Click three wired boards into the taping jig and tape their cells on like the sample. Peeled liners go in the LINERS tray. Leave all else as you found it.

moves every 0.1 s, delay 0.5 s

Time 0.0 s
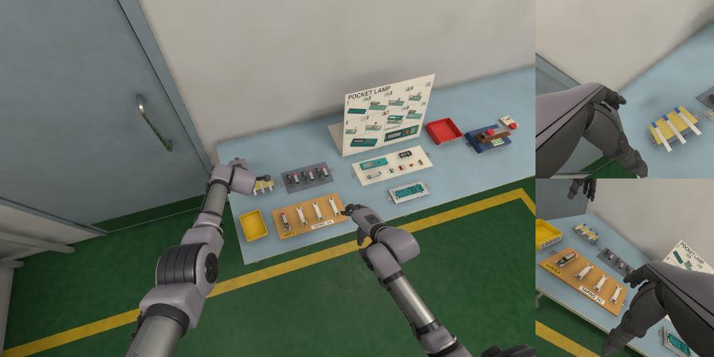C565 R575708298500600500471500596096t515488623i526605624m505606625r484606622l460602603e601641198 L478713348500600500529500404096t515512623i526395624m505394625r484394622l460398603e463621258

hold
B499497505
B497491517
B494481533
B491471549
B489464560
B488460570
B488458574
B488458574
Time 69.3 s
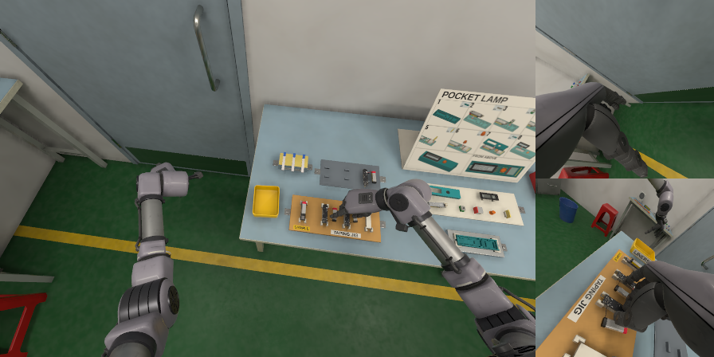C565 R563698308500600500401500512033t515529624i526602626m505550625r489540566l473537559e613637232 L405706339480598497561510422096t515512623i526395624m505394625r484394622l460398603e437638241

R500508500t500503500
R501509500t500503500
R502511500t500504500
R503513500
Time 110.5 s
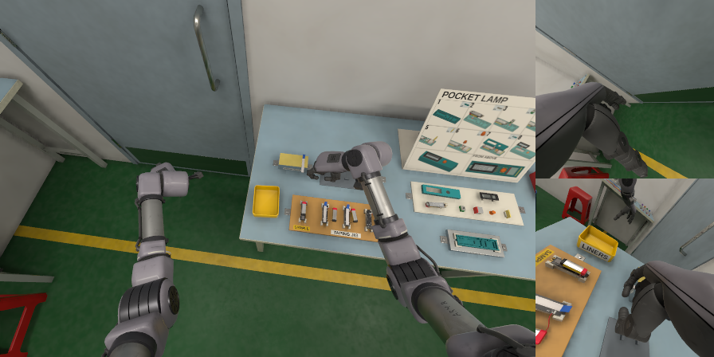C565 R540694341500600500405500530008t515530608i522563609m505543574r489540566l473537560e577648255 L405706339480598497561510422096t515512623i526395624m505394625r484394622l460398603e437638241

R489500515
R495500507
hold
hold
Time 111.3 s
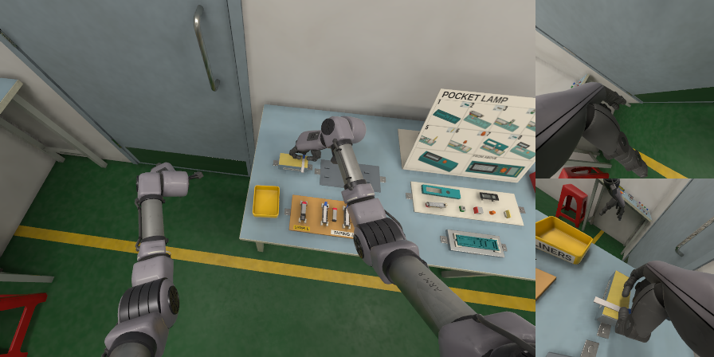C565 R527694359500600499404500530008t515530608i522563609m505543574r489540566l473537560e558640276 L405706339480598497561510422096t515512623i526395624m505394625r484394622l460398603e437638241

R499512490
R499511493
R500510497
R500509499
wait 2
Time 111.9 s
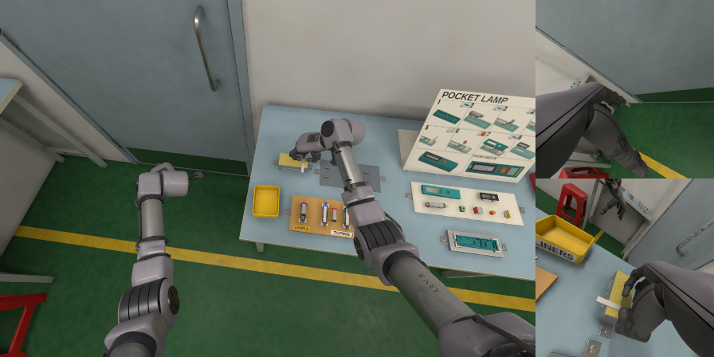C565 R527696358500600500404500529008t515530608i522563609m505543574r489540566l473537560e558641274 L405706339480598497561510422096t515512623i526395624m505394625r484394622l460398603e437638241

Rt500501501i500499501
Rt500505501i500496501
hold
Ri500495500
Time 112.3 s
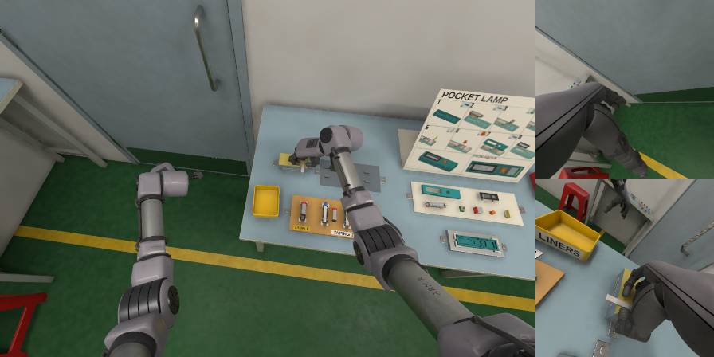C565 R527700356500600500404500529008t515530608i522563609m505543574r489540566l473537560e558642272 L405706339480598497561510422096t515512623i526395624m505394625r484394622l460398603e437638241

Rt500502500i500495500
Rt500502500i500495500
R500502499t500502500i500495500
Rt500497500i500495500
Rt500500499i500499499r500500499
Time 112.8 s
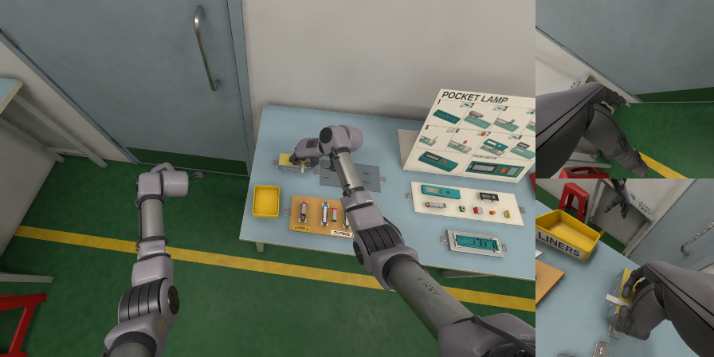C565 R526700356500600501404500529002t516534608i522560610m505543574r489540566l473537560e558642272 L405706339480598497561510422096t515512623i526395624m505394625r484394622l460398603e437638241

Rt501504498i500497498m500500497r500500497l500500498
hold
Rm500500497r500500497l500500497
Ri500496498m500500497r500500497
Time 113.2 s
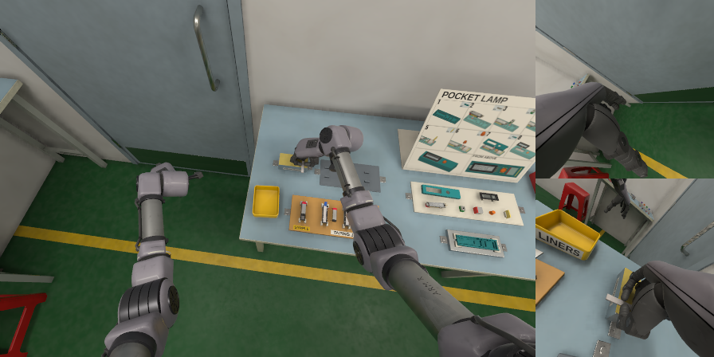C565 R526700356500600501404500529000t516536608i522555610m505543574r489540566l473537560e558642272 L405706339480598497561510422096t515512623i526395624m505394625r484394622l460398603e437638241

Rm500500497l500500498
Rm500500497r500500497l500500498
hold
R501498499m500500497r500501497l500500498
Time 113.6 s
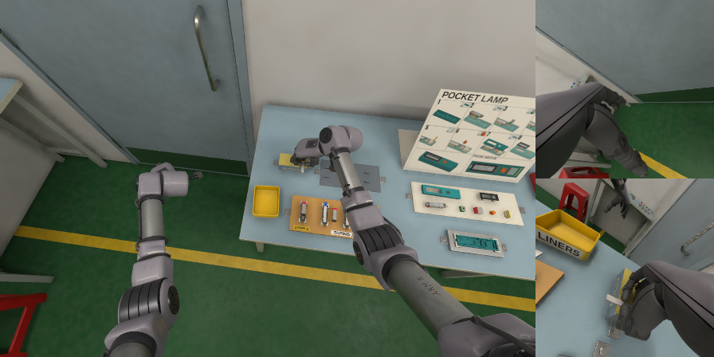C565 R526700356500600501404499529000t516535608i521554609m505543572r489540564l473537558e558642272 L405706339480598497561510422096t515512623i526395624m505394625r484394622l460398603e437638241

R501493499
R502487498
R505485495m500501498r500501499l500501499
R516490486
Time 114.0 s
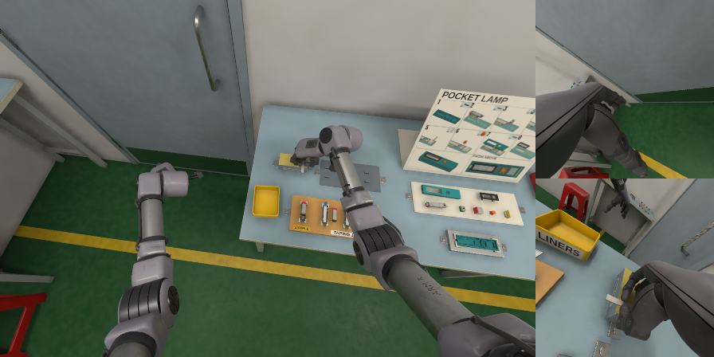C565 R526700356500600501404499529000t516535608i521554609m505543568r489540561l473537556e558642272 L405706339480598497561510422096t515512623i526395624m505394625r484394622l460398603e437638241

R527496475
R536500466
R540501463l500501499
R542501462
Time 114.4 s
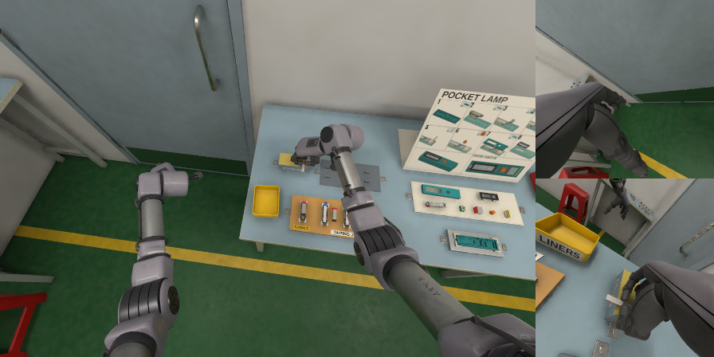C565 R527697356500600500404500529000t516535608i521554609m505543566r488541558l473537554e558642272 L405706339480598497561510422096t515512623i526395624m505394625r484394622l460398603e437638241

R544502461
R544502460
R543502461
R543501461
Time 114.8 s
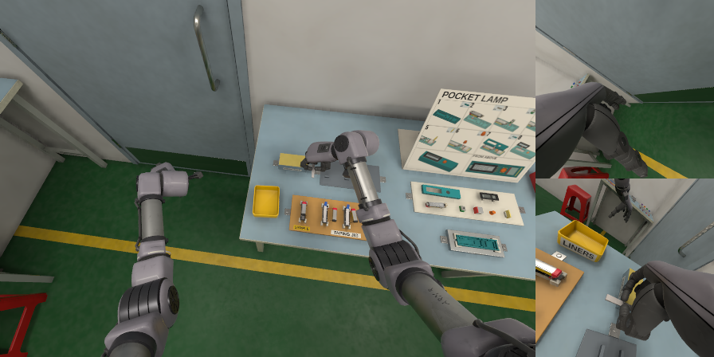C565 R537694347500600501404500529000t516535608i521554609m505544564r488542557l473538553e570647263 L405706339480598497561510422096t515512623i526395624m505394625r484394622l460398603e437638241

R542501462
R541501463
R538502465
R529509473
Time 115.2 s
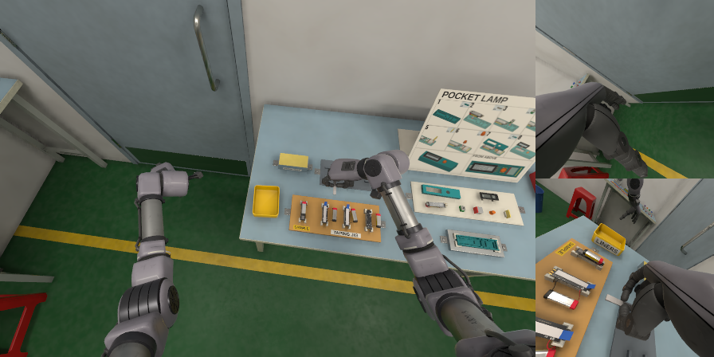C565 R554695331500600501404500529000t516535608i521554609m505544564r488542557l472539552e593645248 L405706339480598497561510422096t515512623i526395624m505394625r484394622l460398603e437638241

R520516482
R510519491
R504516496
R500509500
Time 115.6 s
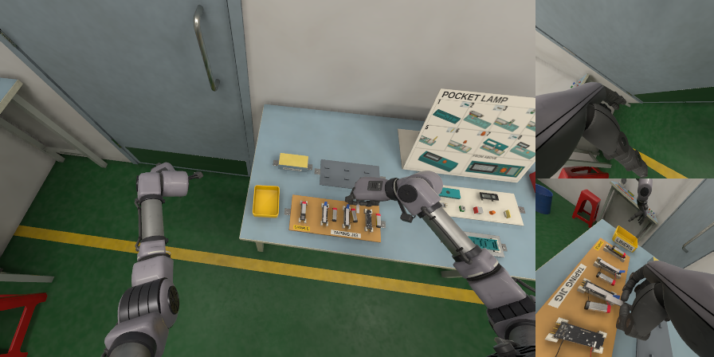C565 R572695315500600501404500529000t516535608i521554609m505544564r488542557l472539552e620630235 L405706339480598497561510422096t515512623i526395624m505394625r484394622l460398603e437638241

hold
hold
hold
hold
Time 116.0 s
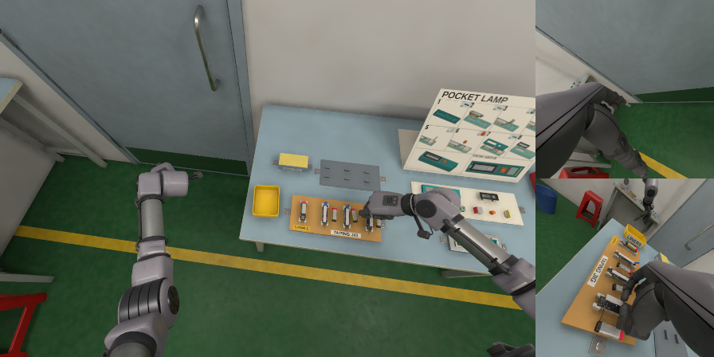C565 R581700307500600501404500529000t516535608i521554609m505544564r488542557l472539552e628620232 L405706339480598497561510422096t515512623i526395624m505394625r484394622l460398603e437638241

hold
hold
R500502500
R499503499500501500500
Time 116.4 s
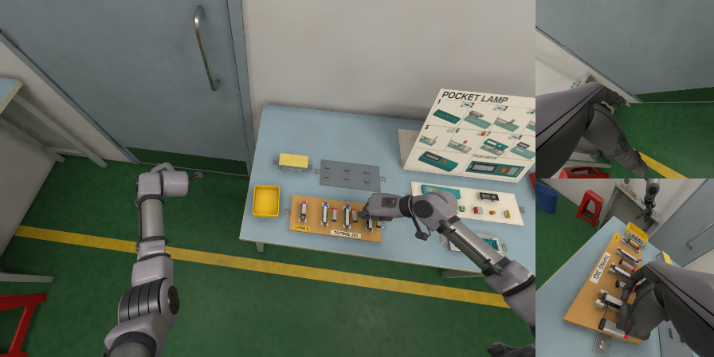C565 R581703307500600500404500529000t516535608i521554609m505544564r488542557l472539552e626622231 L405706339480598497561510422096t515512623i526395624m505394625r484394622l460398603e437638241

R499504499
R500503500t500503499i500497499
R500502500t500501500i500499500
Rt500499500i500501500
hold
Rt500498500i500502500
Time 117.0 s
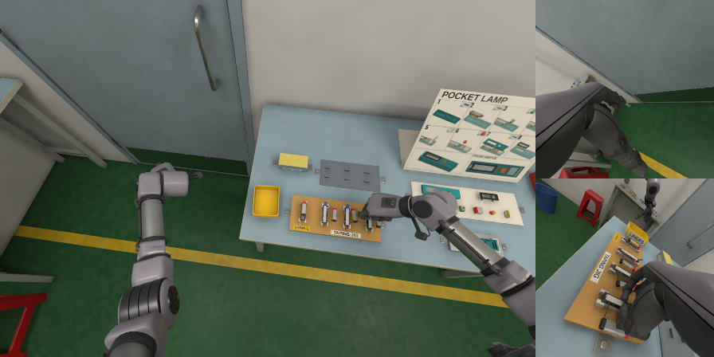C565 R581703307500600500404500529000t516535608i521554609m505544564r488542557l472539552e626623231 L405706339480598497561510422096t515512623i526395624m505394625r484394622l460398603e437638241

Ri500502500
Rt500496500i500504500
Rt500495500i500505500
Rt500495500i500503500
Rt500496501
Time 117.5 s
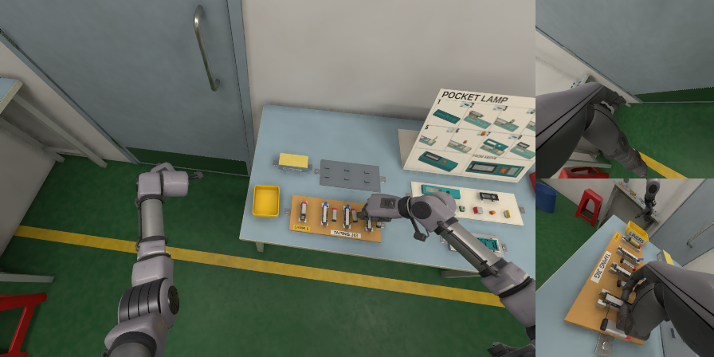C565 R581704307500600500404500530000t516535608i522554609m505544564r488542557l472539552e625624231 L405706339480598497561510422096t515512623i526395624m505394625r484394622l460398603e437638241

Rt500499501i500501500m500499503r500499503l500499502
Rt500502501m500500506r500499505l500499504
Rt500503500m500499507r500498506l500499505
Rt500503500m500500506r500499505l500499505
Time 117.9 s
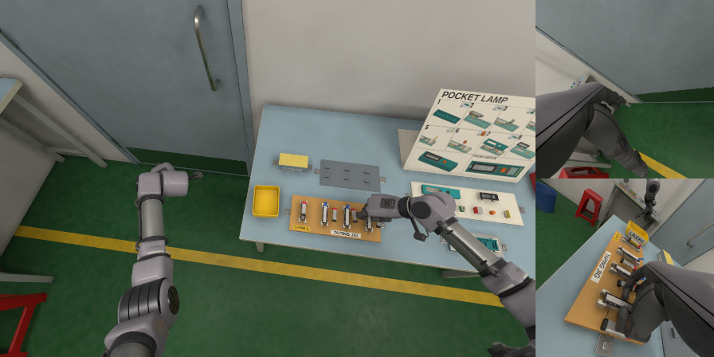C565 R581704307500600500404500530006t516531607i522559609m505544564r488542557l472539552e625624231 L405706339480598497561510422096t515512623i526395624m505394625r484394622l460398603e437638241

Rm500500504r500499504
hold
R500497500r500500501
R500494499t500502500i500499501m500500501l500500501
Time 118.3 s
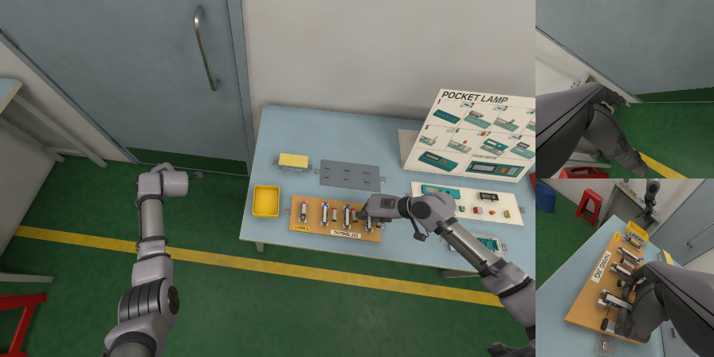C565 R581704307500600500404500530007t516530608i522560609m505544568r489541561l473538555e625624231 L405706339480598497561510422096t515512623i526395624m505394625r484394622l460398603e437638241

R500495499t500500499i500496501
Rt500499500i500495500
Rt500499500i500494500
Ri500494499
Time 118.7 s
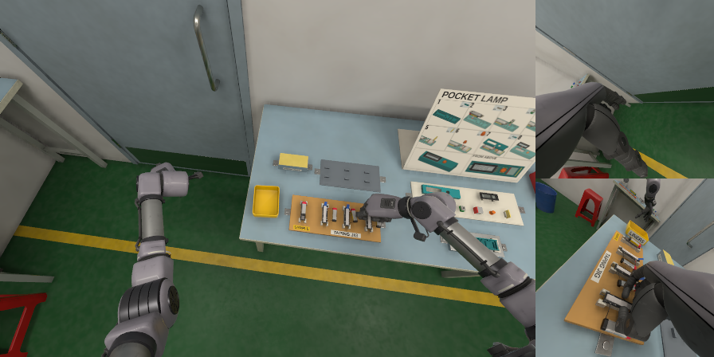C565 R581704307500600500404500530006t516531609i522560609m505544573r489540566l473538559e625624231 L405706339480598497561510422096t515512623i526395624m505394625r484394622l460398603e437638241

Ri500495500
Rt500503499i500499499l500500499
Rt500506498i500497498m500500497r500501498l500500498
Rt500504500i500498500m500500501r500500501l500500499
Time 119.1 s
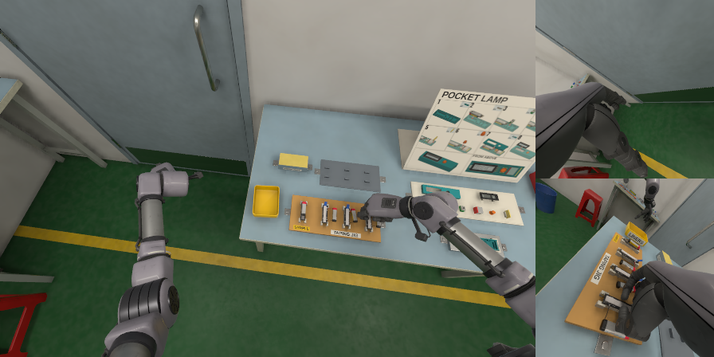C565 R581702306500600500404500530003t516532608i522556610m505544574r489540566l473538560e627622231 L405706339480598497561510422096t515512623i526395624m505394625r484394622l460398603e437638241

Rt500505501m500500501r500500501l500500501
Rt500504501i500500501
R500503500t500504500l500500501
R500506500t500505500
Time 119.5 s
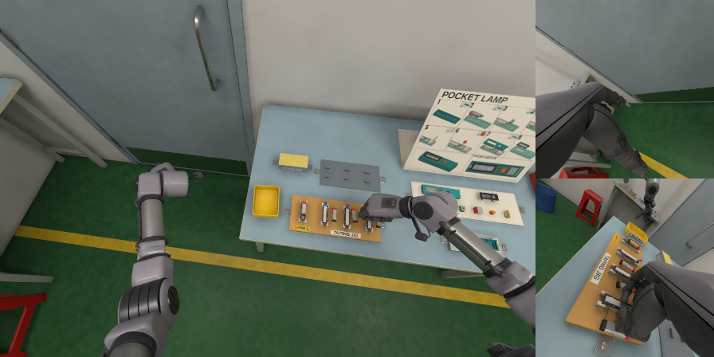C565 R581702307500600500404500530000t516533608i521552609m505544574r489540566l473538559e627622231 L405706339480598497561510422096t515512623i526395624m505394625r484394622l460398603e437638241

R500507500t500500499i500499499
R500507499t500502499i500497498m500500498r500500499l500500499
R500507499t500503499i499495498m500500497r500500497l500500497
Rm500500497
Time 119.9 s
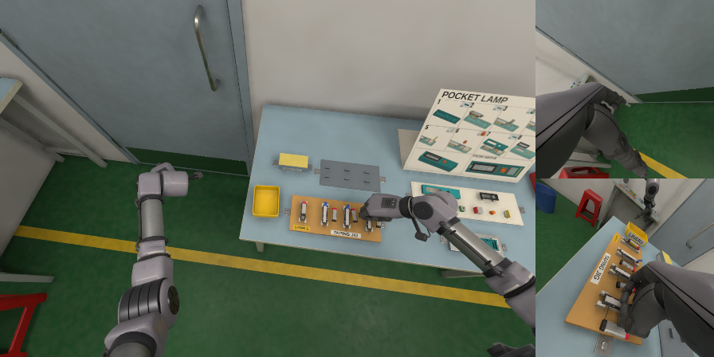C565 R581702307500600500404500530000t516538609i521550610m505544574r489540566l473538560e627622231 L405706339480598497561510422096t515512623i526395624m505394625r484394622l460398603e437638241

Rm500500497r500500497
Rm500500497r500500497l500500498
hold
Rm500500497r500500497l500500498
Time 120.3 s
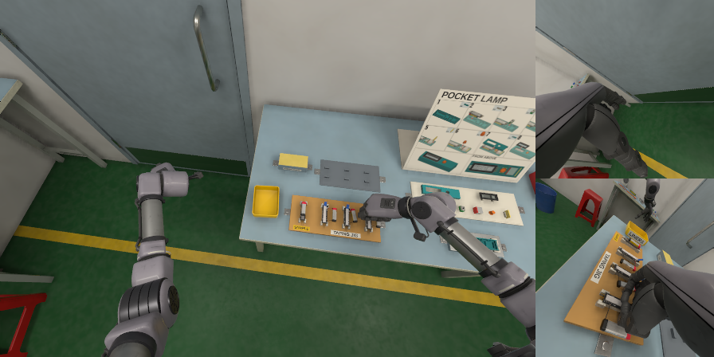C565 R581704307499600501404499529000t516539606i521550608m505544573r489540566l473538559e625624230 L405706339480598497561510422096t515512623i526395624m505394625r484394622l460398603e437638241

hold
R501501499m500500497r500501498l500501498
R501495499
R501485499m500501498r500501498l500501498
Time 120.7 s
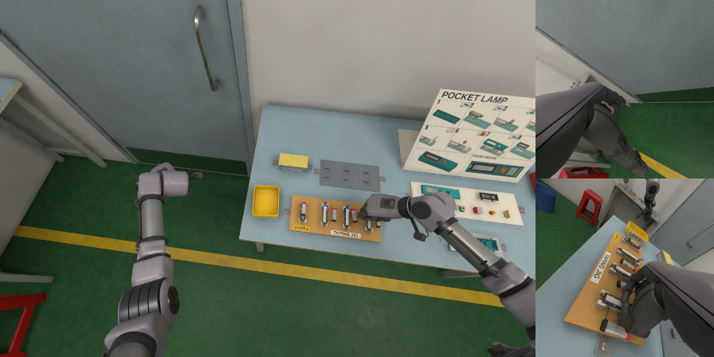C565 R581704307500600500404499529000t516539607i521549608m505544569r489540562l473538556e625624230 L405706339480598497561510422096t515512623i526395624m505394625r484394622l460398603e437638241

R501477500r500501498l500501499
R501475500r500501499l500501499
R500477500m500500499
R500483500
R500489500
